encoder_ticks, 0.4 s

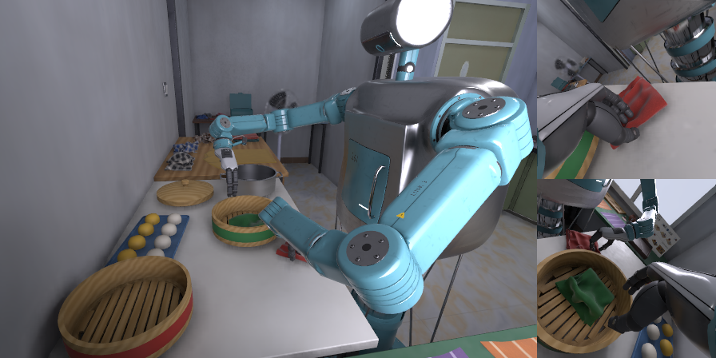R joints 69 52 -66 88 110 -74 -69, 478 -224 922, 0 5 -100, -10 99 5, 58, tips 15 10 124, 21 83 126, 4 83 125. L joints 62 25 -89 99 92 -56 -61, 303 -16 797, -6 -9 -99, 55 83 -10, 21, tips 15 -29 124, 21 -65 125, 4 -64 125. Torso joints 304. Base. Camera 510 601 1274, -18 -92 -36, -98 18 3
2838,2640,1297,3051,3296,1210,1269,58,15,10,124,21,83,126,4,83,125,2748,2327,1036,3175,3100,1415,1352,21,15,-29,124,21,-65,125,4,-64,125,304,0,0,2048

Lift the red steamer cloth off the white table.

2838,2640,1297,3051,3296,1210,1269,59,15,10,124,21,83,125,4,84,125,2745,2322,1035,3174,3096,1418,1356,7,15,-35,124,21,-58,125,4,-55,125,304,0,0,2048
